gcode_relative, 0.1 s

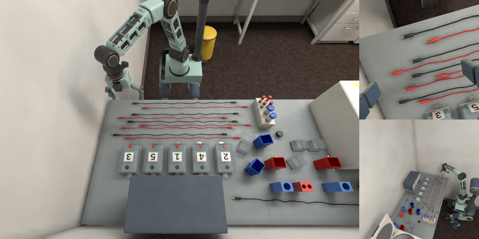R 408 -271 165, 0 0 -100, 0 100 0, 138. Base. Camera 887 5 889, -44 0 -90, 0 100 0

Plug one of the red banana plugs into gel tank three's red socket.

G91 G1 X5.8 Y1.6 Z-1.2 A-1.0 B1.2 C2.7 S130.0
